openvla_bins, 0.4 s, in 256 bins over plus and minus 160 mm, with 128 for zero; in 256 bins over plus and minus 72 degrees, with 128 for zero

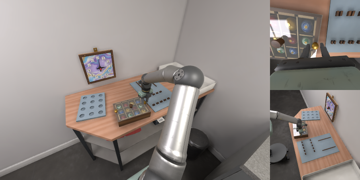R 82 97 870, 0 78 62, 83 -35 43, 36. Camera 703, 0 -78 -62

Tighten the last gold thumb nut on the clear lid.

128 128 128 128 64 78 84
